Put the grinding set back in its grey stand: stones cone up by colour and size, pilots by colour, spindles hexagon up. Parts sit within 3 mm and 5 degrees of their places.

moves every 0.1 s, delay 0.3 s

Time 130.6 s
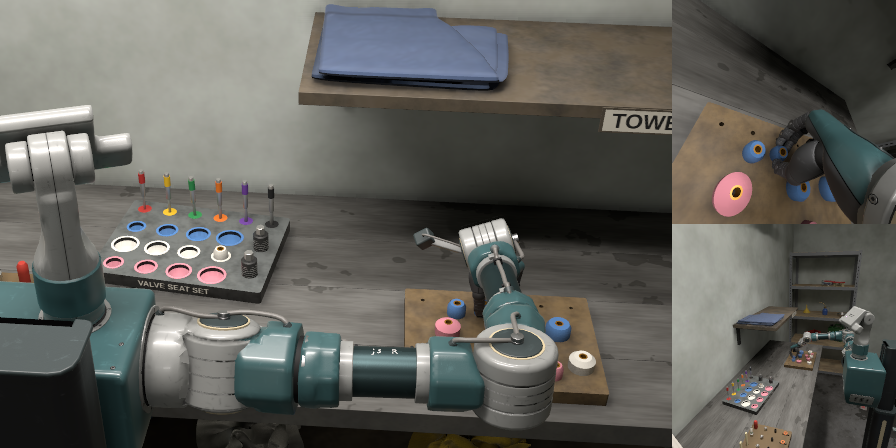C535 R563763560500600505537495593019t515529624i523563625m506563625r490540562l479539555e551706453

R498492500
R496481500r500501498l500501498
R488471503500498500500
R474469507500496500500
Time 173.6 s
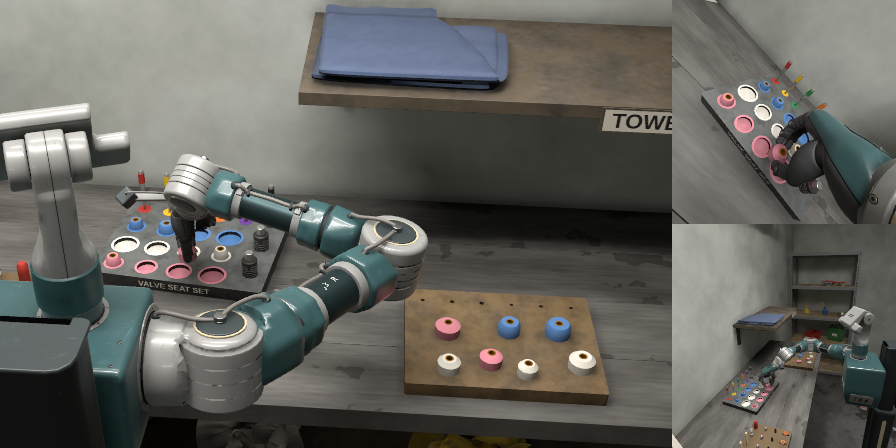C535 R436753584499600503480497598024t515526624i524565625m506565625r490543555l478542551e518716526

R489517503501497500500t500515496
R496509500
hold
Rm500493498
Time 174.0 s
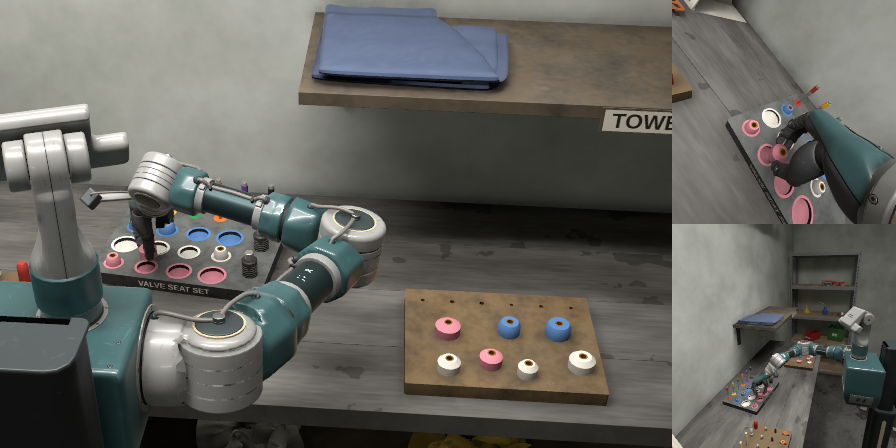C535 R419759590499600503469497595024t515526624i524565625m506565625r490543555l478542551e505720533

Rt501514496
R499501499
R499503499i499493498
R499505499
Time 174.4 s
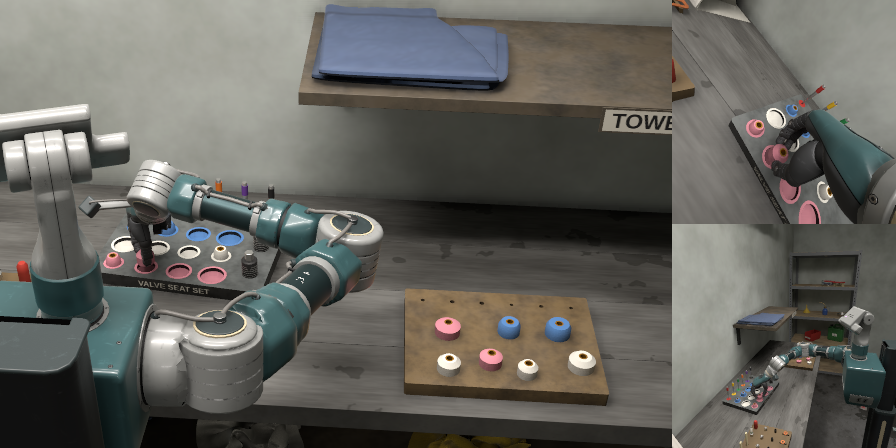C535 R419760590499600503468496595024t515526624i524565625m506566626r490543555l478542551e505720533

R498506499
R498506499
R499506499
R500504499t501515496m500492497
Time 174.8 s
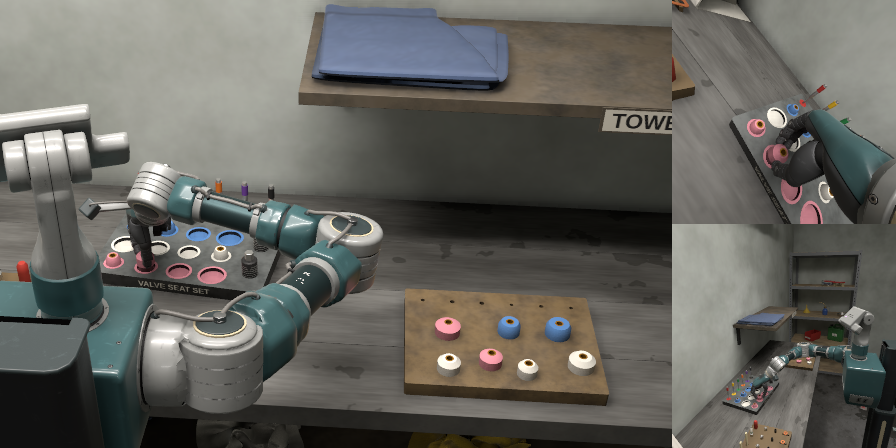C535 R419761590499600503468496595024t515526624i524565625m507566626r490543555l478542551e505721533

hold
hold
hold
Rt502516496i498493498m499492497
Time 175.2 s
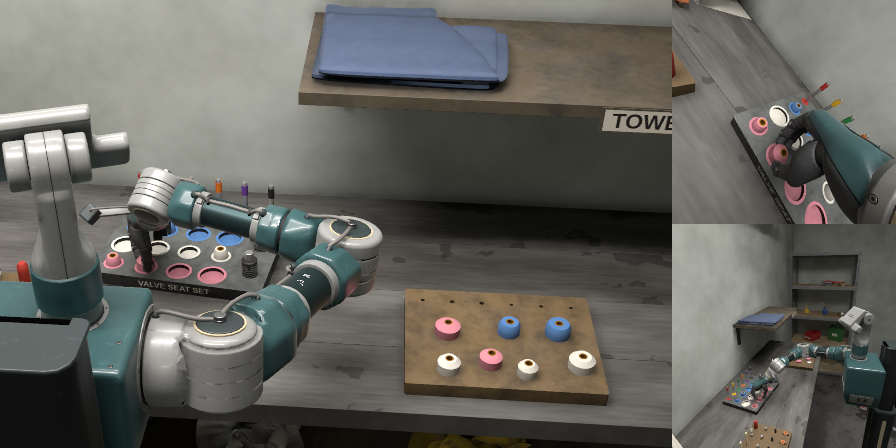C535 R419764590499600503468496595024t515526624i524564625m507566626r490543555l478542551e505722533

hold
hold
R499499498
Rm500492497
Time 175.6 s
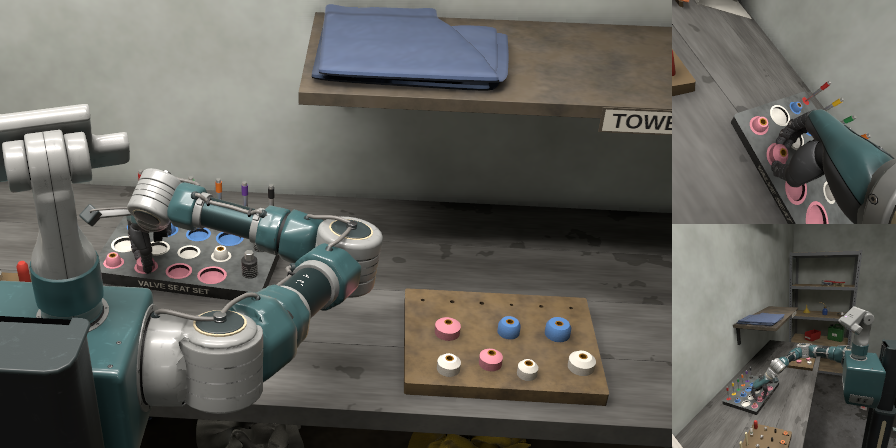C535 R419764590499600503468496595024t515526624i523565625m507565626r490543555l478542551e505722533

hold
R499500499i499492498
hold
Rt501512497i499494498m500494498
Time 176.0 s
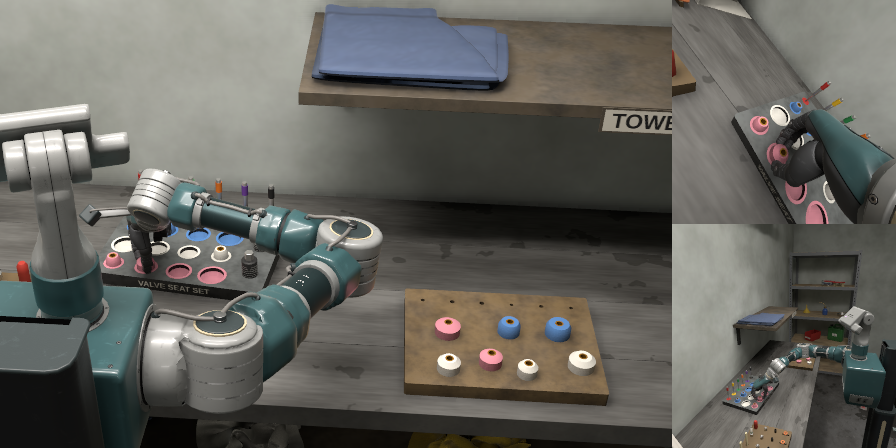C535 R419764590499600504468496595024t515526624i523565625m506565625r490543555l478542551e505722533

R499500499t500504499i500498499m500498499
R499501499t500499500i500501500m500501500
Rt500499500i500501500m500501500
Rt500498500i500502500m500502500
Rt500498500i500502500m500502500
R499499499t500495500i500505500m500506500r500499501l500499501
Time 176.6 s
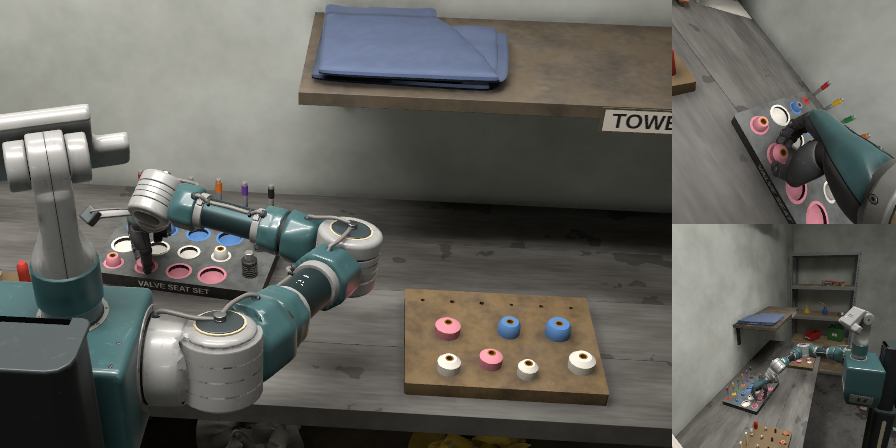C535 R419764590499600503468496595027t515525624i523566625m506567626r490543555l478542551e505723533

Ri500505500r500499502
R499498499t500497500r500498506l501498505
R499497499t500500501r500499504l501499503
R500495499t500501500r500498507l501499506
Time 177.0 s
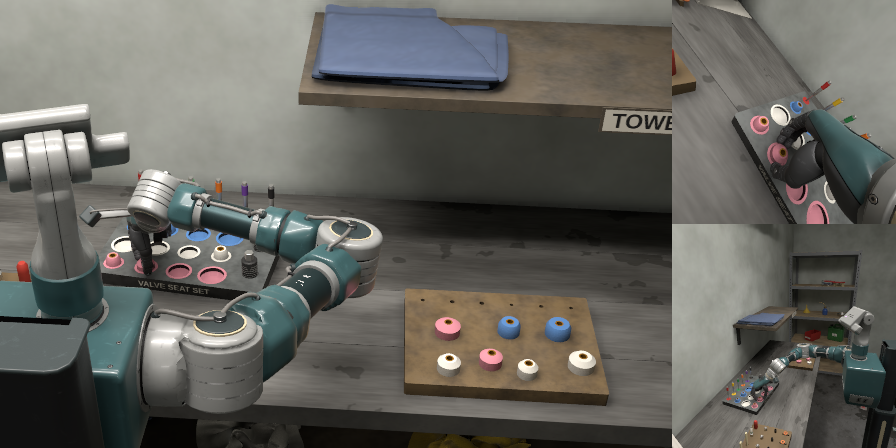C535 R419764590499600503468496595034t515521624i523570625m506571626r490543556l478542551e505723533

R502488498500501500500t500501500r500499505
R507480496500502500500l500499504
R522477490500504500500r500500502
R537481484500506500500e531488483
